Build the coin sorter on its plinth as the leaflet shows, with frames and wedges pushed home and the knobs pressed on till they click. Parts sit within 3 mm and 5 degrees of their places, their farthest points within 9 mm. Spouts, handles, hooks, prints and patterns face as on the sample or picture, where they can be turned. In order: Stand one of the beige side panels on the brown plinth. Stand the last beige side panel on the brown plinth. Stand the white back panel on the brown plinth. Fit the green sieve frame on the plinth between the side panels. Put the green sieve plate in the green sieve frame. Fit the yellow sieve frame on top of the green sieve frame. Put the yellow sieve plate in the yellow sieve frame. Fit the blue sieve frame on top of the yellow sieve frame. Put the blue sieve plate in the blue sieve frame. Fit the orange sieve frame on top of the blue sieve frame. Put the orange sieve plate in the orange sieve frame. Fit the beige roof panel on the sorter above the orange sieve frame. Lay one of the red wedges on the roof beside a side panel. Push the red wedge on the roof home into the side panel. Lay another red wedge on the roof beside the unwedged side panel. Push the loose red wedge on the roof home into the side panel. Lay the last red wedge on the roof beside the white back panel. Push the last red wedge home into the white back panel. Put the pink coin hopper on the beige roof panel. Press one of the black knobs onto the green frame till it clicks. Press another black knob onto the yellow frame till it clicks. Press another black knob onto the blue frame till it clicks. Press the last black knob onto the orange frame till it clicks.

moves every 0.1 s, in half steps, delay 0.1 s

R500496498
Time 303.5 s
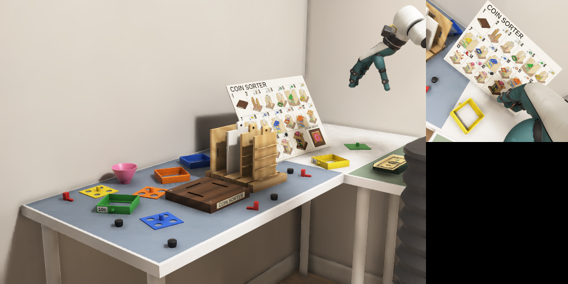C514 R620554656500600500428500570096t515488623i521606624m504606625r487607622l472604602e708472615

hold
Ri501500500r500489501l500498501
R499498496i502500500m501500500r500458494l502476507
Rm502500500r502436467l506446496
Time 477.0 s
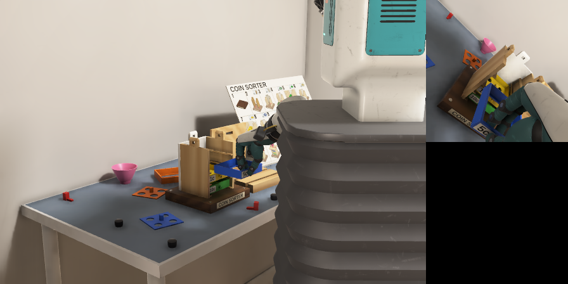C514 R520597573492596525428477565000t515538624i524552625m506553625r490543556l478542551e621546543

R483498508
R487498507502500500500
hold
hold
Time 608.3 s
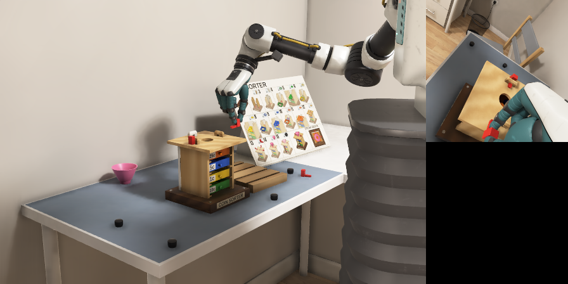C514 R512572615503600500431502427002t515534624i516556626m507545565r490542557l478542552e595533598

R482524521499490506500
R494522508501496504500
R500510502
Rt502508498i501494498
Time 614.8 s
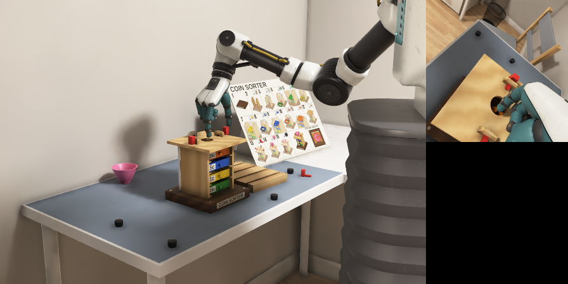C514 R502579609512598514436518425050t515502625i515591626m506543574r490540566l479539560e577542585

R501518498
hold
R501498498502500500500
Rt500504500i500495500
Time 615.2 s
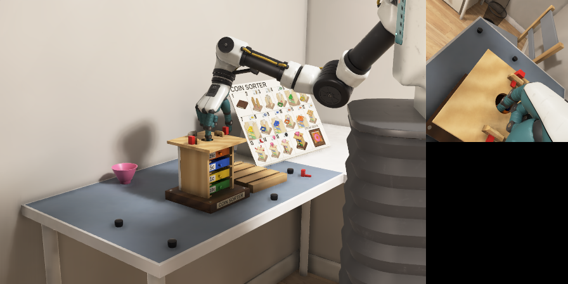C514 R502581609512598514436518425050t515502625i515591626m506543574r490540566l479539560e577543584

hold
Rt500504500
Rt499500500i499500500
Rt500511500i500488500m500500499r500500499l500500499
Rt501529497i502471496m500500497r500500497l501500497
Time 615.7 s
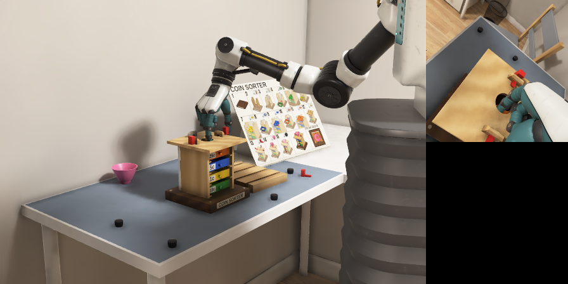C514 R502582609512598514436519425046t515505625i515587625m506543574r490540566l479539560e577543584

Rt503545491i504456489
Rt504546488i505453486m500500497r500500497l501501497
R504496499t505545485i507450482m500500497r500500497l501501497
Rt505542484i508450479m500500497r500500497
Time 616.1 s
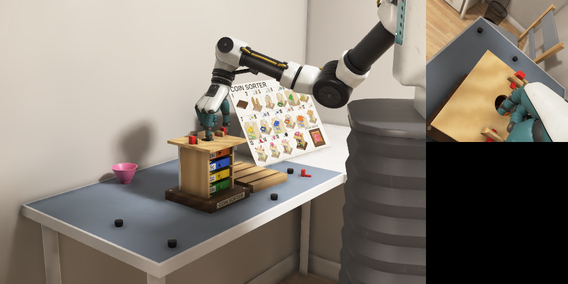C514 R502582609512598514436518425027t515519624i514579625m506543571r490540563l479539557e577543583

Rt503541484m500500497r500500497l500500498
Rm500500497r500500497l500500498
Rt504539484m500500497l500500498
R501494498i508448479m500500497r500501497l500501498
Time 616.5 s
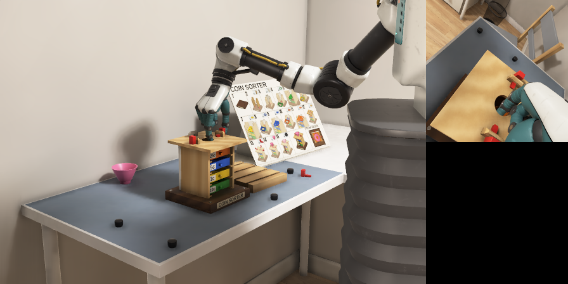C514 R502582609512598514436518425026t515521624i514581625m506543567r490540560l479540554e577543584

R499494496m500500497
R499494494501500498500
R499496494503500497500m500501498r500501499l500501499
R499496494
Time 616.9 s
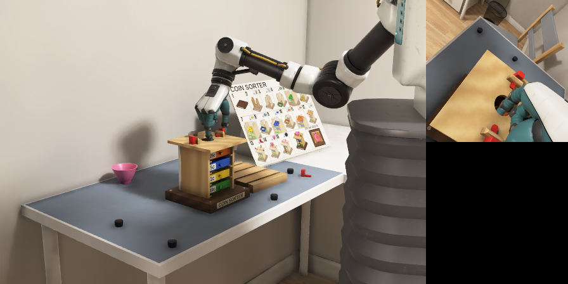C514 R502582609512598514436518425026t515521624i515581625m506544564r490541557l479541552e576543583

R498494492m500501499r499501499l500501499
Rr499501499
R498496492503500497500r499502499
R498496492t504540484
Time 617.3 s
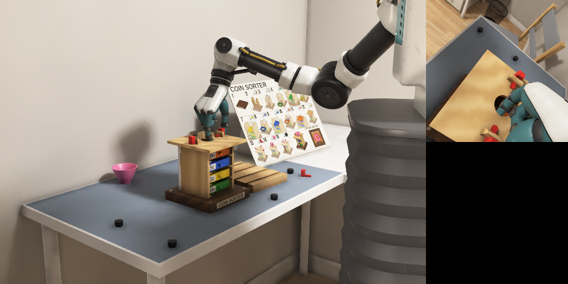C514 R501582609513598515436520426027t515520624i515580625m506545562r490542556l478542551e576544582

R498496492i507450480r500501500
Rt504541484
hold
hold
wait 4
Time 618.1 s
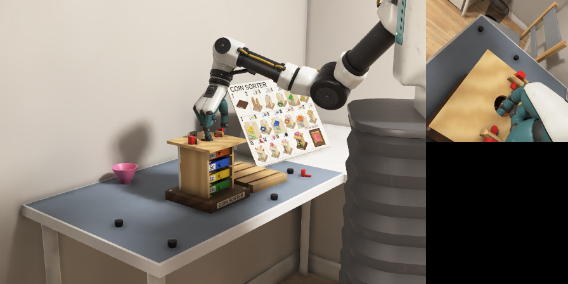C514 R501582608514598516436521426028t515519624i515579624m506545562r490543556l478542551e575544582

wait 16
Rt503541483
hold
hold
hold
hold
Rt503542484
hold
hold
hold
hold
hold
R499494494502500500500
hold
hold
hold
R501496498
hold
R502498500
R502498501t502533490i505461489
Rt500511498i501486498
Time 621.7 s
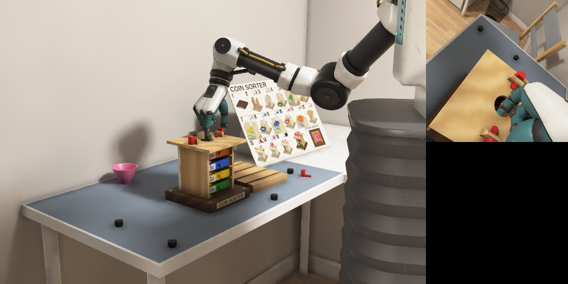C514 R501582608514598516436521426027t515519624i515579624m506545562r490543556l478542551e575544582

Rt500499500i500501500
Rt500497500i500504500
Rt500496500i500505500
Rt500491500i501505501m500499505r500498503l500498504
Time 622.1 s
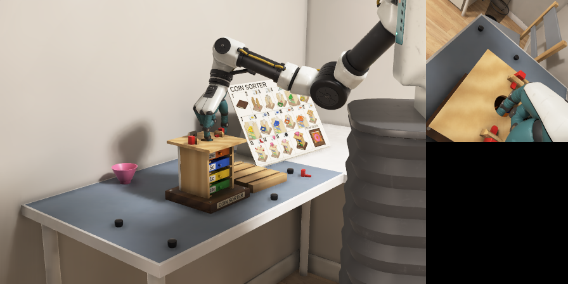C514 R501582608514598516436521426031t515517624i514582625m506545562r490543556l478542551e575544582

R503494497t500494500i501504501m500499506r500499503l500499503
R503480495t500498500i500501500m500500506r500498507l501498506
R503466495i500496500m500500506r500499504l501500503
R501460498i500494500m500500506l500500503
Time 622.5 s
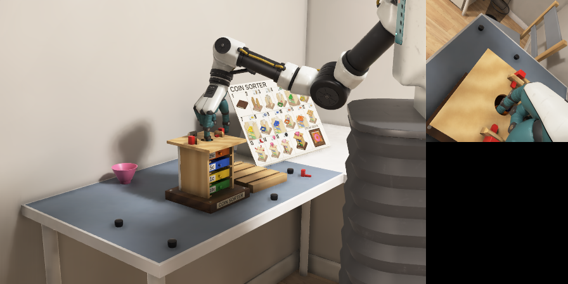C514 R501581609514598517436522426040t515510624i515587625m506544568r490542560l478540554e575544582

R500462498i500496500r500500502l500500502
R501476498r500500502
Rm500500501r500500502
Rr500500502l501500501
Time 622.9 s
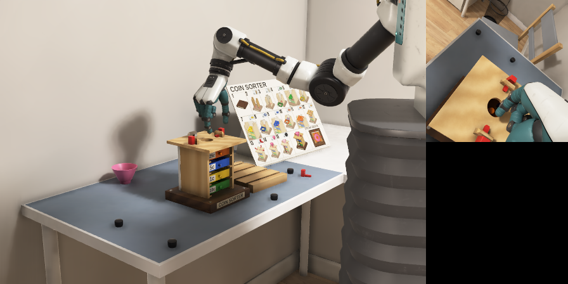C514 R501574608514598517436522426036t515512624i515581625m506544574r490541564l478540558e574542583

hold
R501496498
R502494500500504500500t500511500i500488500l500499501
R504492501500508500500t500512500r500499501
R508488506500516502500t500511500i500488500
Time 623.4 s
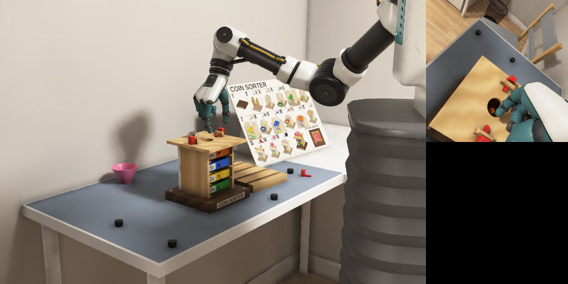C514 R501574609514598516436522426033t515514624i515579625m506544574r490541565l479540559e574542584

R511486512501526504500t500508500i500495500
R512482516501534504500t500502500i500496500
R514480517503538503500t500503500
R515478519503540505500t501503499i501495499
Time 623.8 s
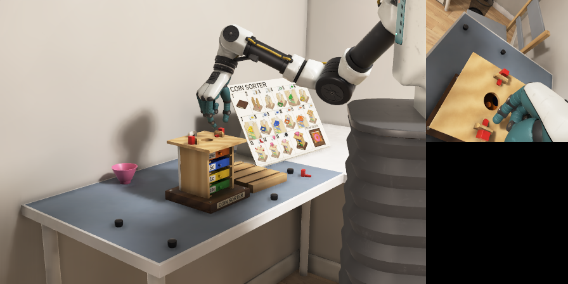C514 R503572611515598514424521438016t515526624i515568625m506544574r490540566l478539560e580541587

R515480519501540506500t501513496i502485496m500500498r500501498l501501498
R515482519501538504500t500505499i500495499m500500499r500500499l501500500
R516488517501538504500t501511497i501490497m500500498r500500498l500501498
R518494514501540504500t499493502i498509502m500500502r500500501l500500501
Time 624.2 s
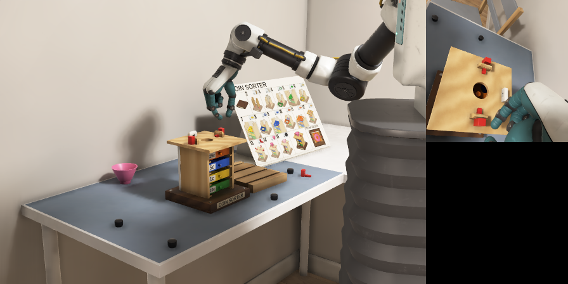C514 R506569615516598511410519462002t516534622i517557623m506544573r490540565l479539559e589540592

R521502509501540504500i499508502
R520506507499538504500m500500502
R520508507499538504500
R523510509499540504500
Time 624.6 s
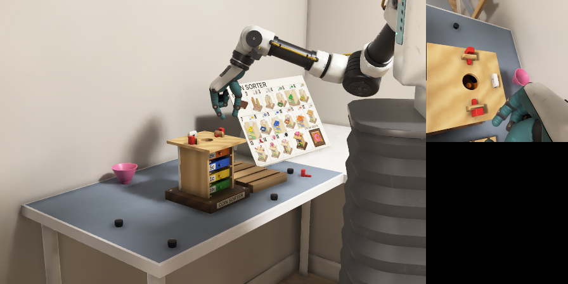C514 R510569618516599507402516488011t515528624i515565625m506544575r490540566l479539559e599538595

R522510507501540504500
R523512509501540504500
R523516509499538504500
R525522508499538504500
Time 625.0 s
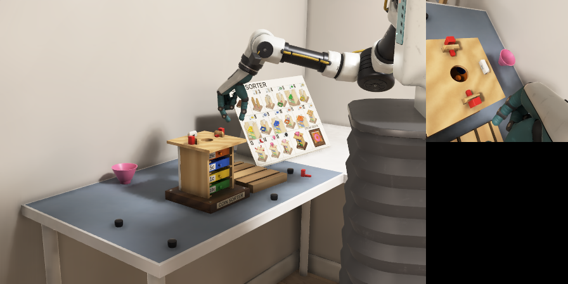C514 R514572620514599503402513516013t515527624i515566625m506544575r490540566l479539560e608535597

R525524508499540504500
R525526508499540506500
R525526508499538506500
R527528508499538506500
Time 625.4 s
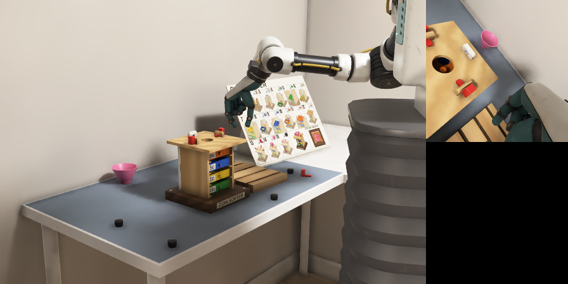C514 R519577622510599498410510542013t515527624i515566625m506544575r490540566l479539560e615534598

R527528510499538506500
R528528512499540506500
R528530514499540506500
R528532516499538506500
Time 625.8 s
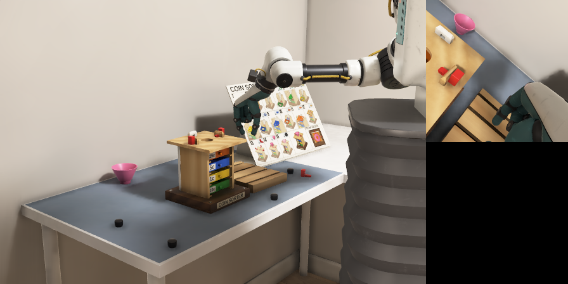C514 R524584625505600495424507565013t515527624i515566625m506544575r490540566l479539560e621534596

R528532516500538508500
R529532518500538508500
R531532517502538508500
R531530519502538510500
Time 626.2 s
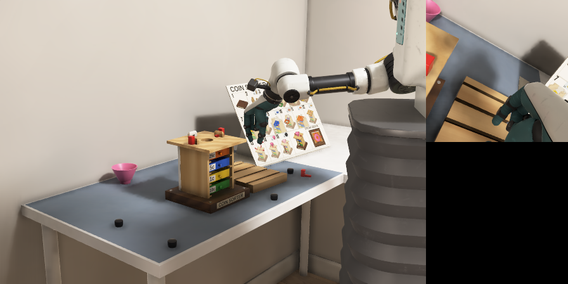C514 R530591628498600494445504583013t515527624i515566625m506544575r490540566l479539560e625537593

R534530523500538510500
R535530525500538510500
R537530526500538510500
R537528526500538510500
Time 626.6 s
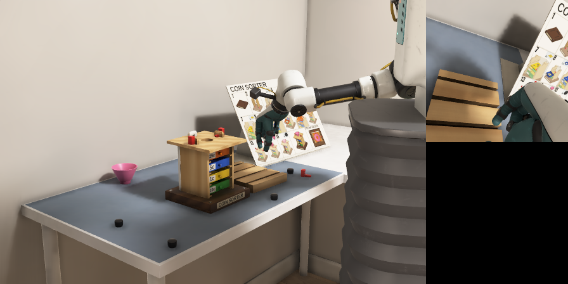C514 R537598633490599496469500595013t515527624i515566625m506544575r490540566l479539560e628539590

R541528527500538510500
R544526529501538512500
R548524530503538512500
R556524530503536512500
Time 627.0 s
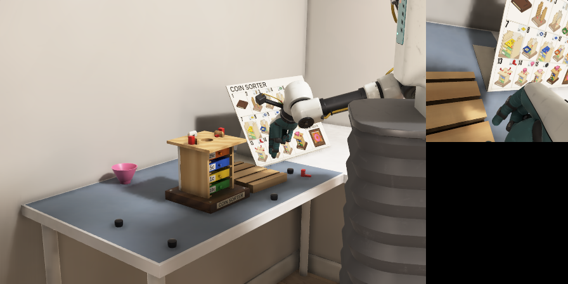C514 R545604639481598500496499600013t515527624i515566625m506544575r490540566l479539560e631540589

R564522528501536514500
R576522527501536514500
R584520525501534514500
R576516519501528512500
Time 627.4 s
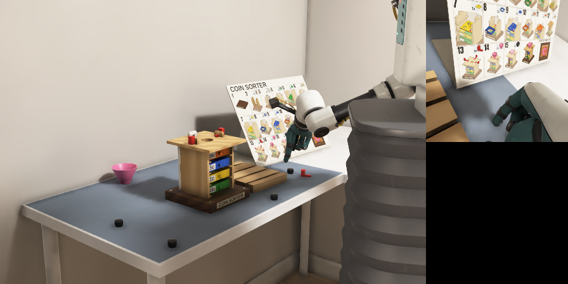C514 R558609646473596508521498598013t515527624i515566625m506544575r490540566l479539560e637535590

R556510511500520508500
R534504506501512504500
hold
hold
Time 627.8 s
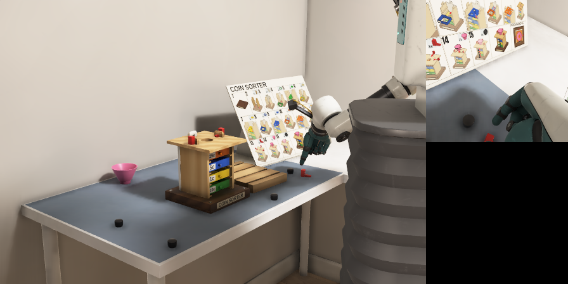C514 R570612649468594512536500593013t515527624i515566625m506544575r490540566l479539560e642528592

hold
hold
hold
R498498499
hold
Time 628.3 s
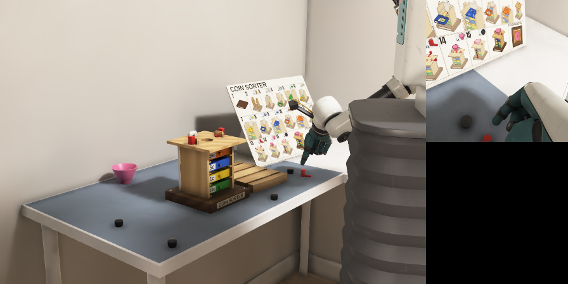C514 R571612649468594513537500593013t515527624i515566625m506544575r490540566l479539560e642528592

hold
R498496499
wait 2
R498510499
R496524499
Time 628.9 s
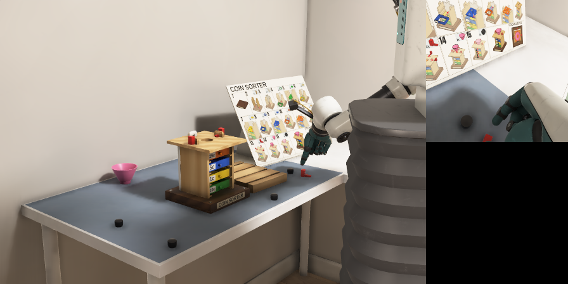C514 R570612650468594513536500593013t515527624i515566625m506544575r490540566l479539560e642528592

R498532499
R498532499
R498528499
R498524499
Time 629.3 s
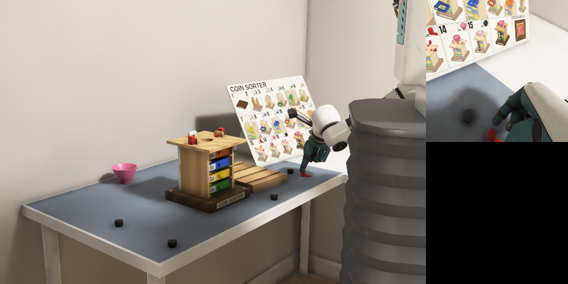C514 R570619650468594513536500593013t515527624i515566625m506544575r490540566l479539560e640537586

R497514497
R499504496
R500496498500500500500
Rt500504500i500496500
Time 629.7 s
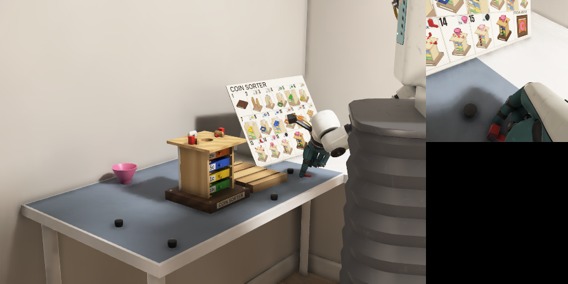C514 R570622649468594513536500593013t515527624i515566625m506544575r490540566l479539560e639541583

hold
Rt500504500i500496500
Rt500504500i500495500
hold
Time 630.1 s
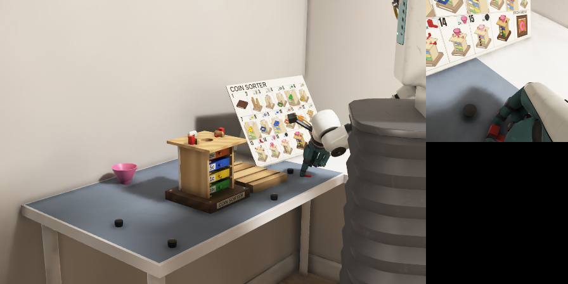C514 R570622649468594513536500593007t515531624i516562625m506544574r490540566l479539560e639541583

Rt500503500i500495500
Rt500499500i500499500
Rt501504499i501495498m500500499r500500499l500500499
Rt501507498i501493497m500500497r500500497l500500497
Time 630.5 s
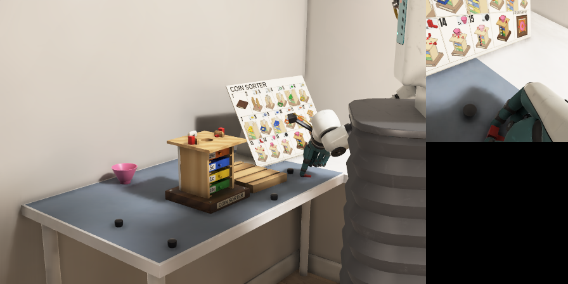C514 R570622649468594513536500593005t515532624i516559626m506544574r490540566l479539560e639541583

Ri501494498l501500497
Rt501508498m500500497r500500497
Rm500500497r500500497l501501498
Ri501494498m500500497l500500498
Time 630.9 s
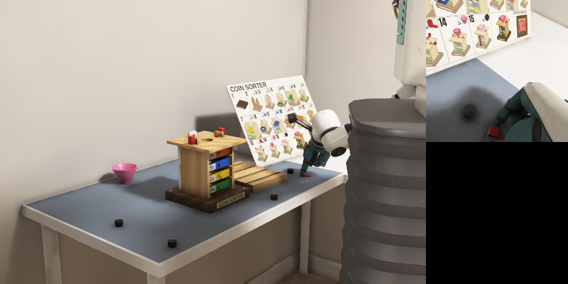C514 R570622649468594513536500593003t515533624i516558625m506544571r490540563l479539557e639541583

Rt500506498m500500497r500500497l500500498
R498488499m500500497r500500497l500500498
R498472500
R496452499m500500497r500501498l500501498
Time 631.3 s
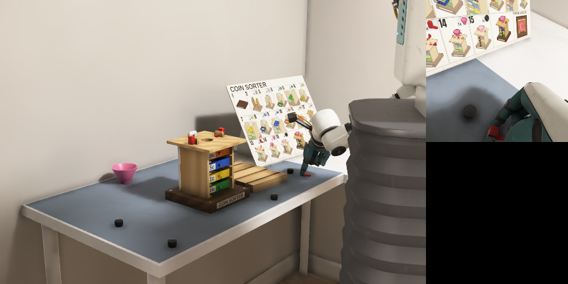C514 R570620650468594513537500593003t515533624i516558625m506544567r490540559l479540554e640539585

R492438500
R471434501500502500500
R445436501500504500500m500500499r500502499
R420438501500506500500
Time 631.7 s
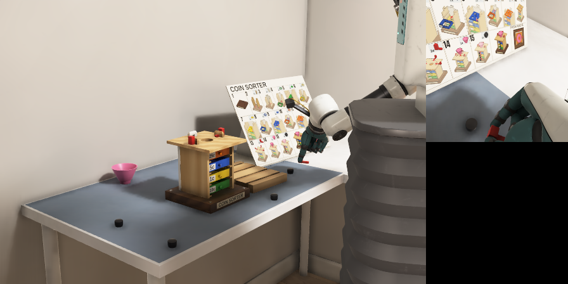C514 R567609650468594513537500593003t515533624i516558625m506544565r490541558l478541552e640529592

R408436502500508498500
R403436499500508498500
R402436495500508500500
R401440491500508500500
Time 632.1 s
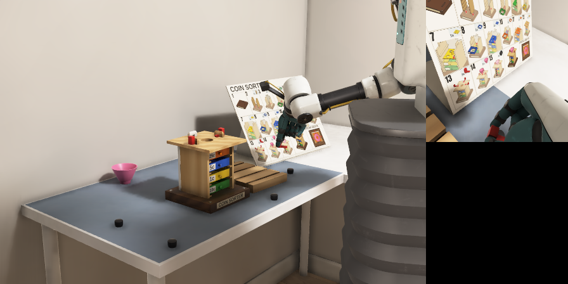C514 R548597650469594514542500591003t515533624i516558625m507544565r490543557l478541552e629536592

R400442487500508500500
R397444483500508500500
R396446478502510501500
R397448473502510501500
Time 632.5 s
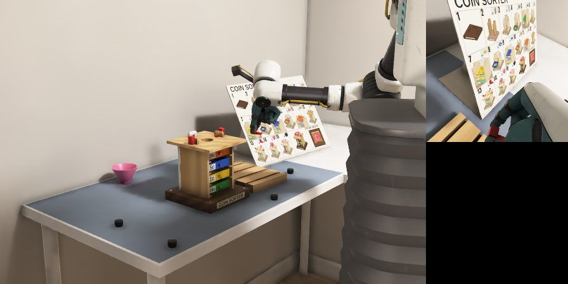C514 R528586648470594516547500588003t515533624i516558625m507544565r490543557l478541552e607549584

R397452467500510500500t502507498l500501500
R398456461500510500500
R398460452500510500500
R403466445502512501500
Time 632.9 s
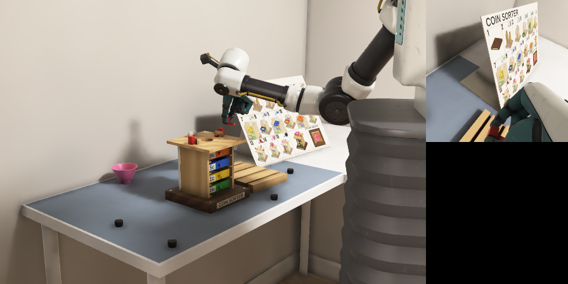C514 R507577641472594518554500584003t516533624i516558625m507544565r490543557l478541552e578552573

R405472438502512501500
R411482431500512502500
R416488425500512500500
R426498423500510500500
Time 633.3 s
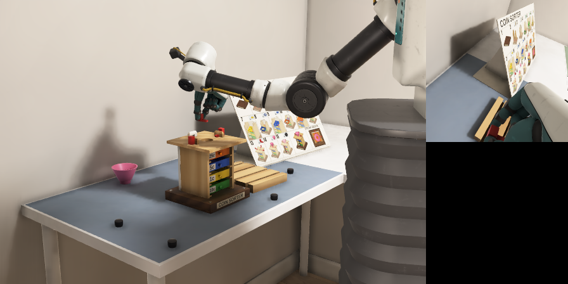C514 R487573629473594520561500580003t516533624i516558625m507544565r490543557l478542552e556546561

R440504432500508502500
R461514448500506502500
R480522470
R492522485
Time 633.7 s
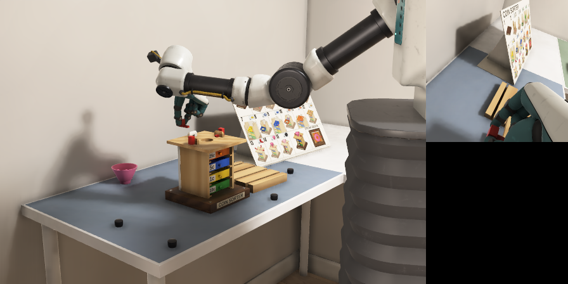C514 R476575617474594522565500576003t516533624i516558625m507544565r490543557l478542552e545539551

R499510496
hold
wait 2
Rt500506498
R505496497
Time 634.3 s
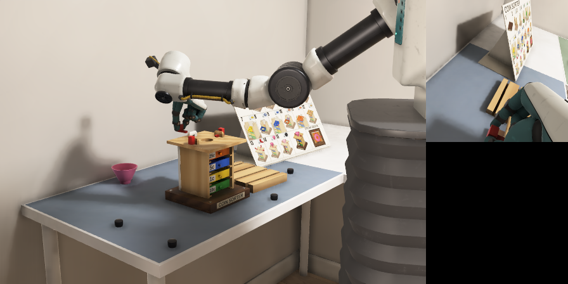C514 R475577616474594522565500576003t516533624i516558625m507544565r490543557l478542552e544539550

hold
R506496499
R504494499500502500500
hold
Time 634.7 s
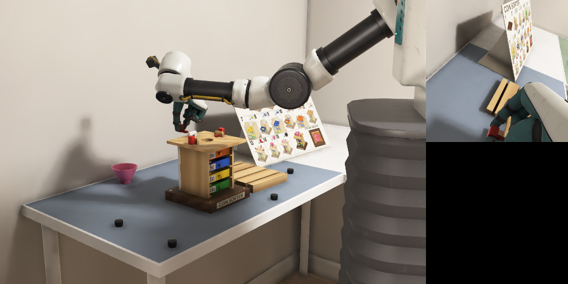C514 R476577616474594522565500576003t515533624i516558625m507544565r490543557l478542552e544539550

hold
R502498493501502498500
R505502488501504498500
R509504487
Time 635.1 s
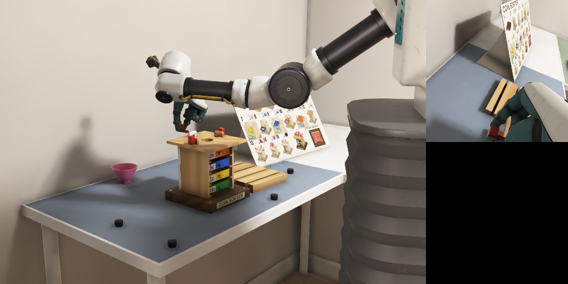C514 R476577616475594522566500575003t515533624i516558625m507544565r490543557l478542552e544539550

R511502487500502500500
R510500489
R508498490
R508498492
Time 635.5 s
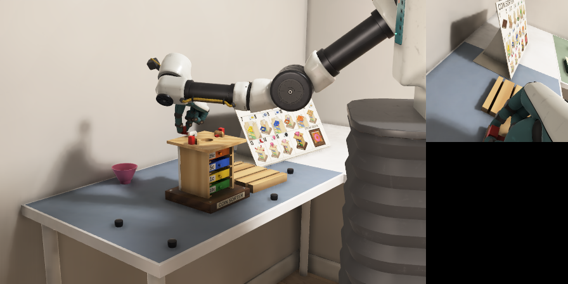C514 R478579614475594523567499574003t515533624i516558625m507544565r490543557l478542552e545541549

R508496492
hold
hold
hold
